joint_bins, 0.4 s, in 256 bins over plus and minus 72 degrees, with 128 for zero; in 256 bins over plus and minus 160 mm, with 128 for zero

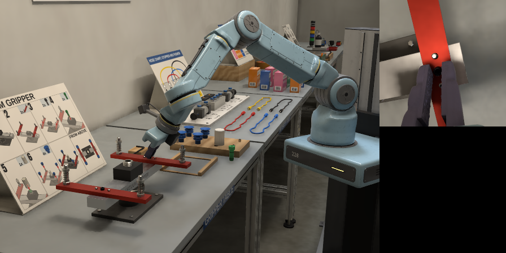R joints 19 55 33 81 -89 65 -95, 719 -92 88, 27 -43 -86, -85 -53 0, 12. Torso joints 505. Base. Camera 1389 1082 511, -55 -80 -25, -83 56 1

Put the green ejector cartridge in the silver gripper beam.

135 116 132 144 131 130 136 127 128 128 128 128
